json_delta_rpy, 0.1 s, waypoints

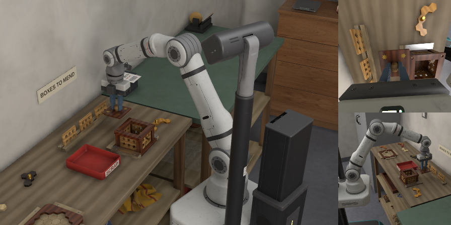R 622 14 126, 0 1 -100, -96 -29 0, 21. Base. Camera -743 1175 1167, 58 -63 -51, -73 -68 1

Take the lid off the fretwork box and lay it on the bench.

{"arm": {"position": {"x": 31.9, "y": -4.0, "z": -26.8}, "rotation": {"roll": -0.4, "pitch": -0.5, "yaw": 0.0}, "grip": 0.00}, "base": {"forward": -0.7, "left": 0.0, "turn_left": 0.0}}
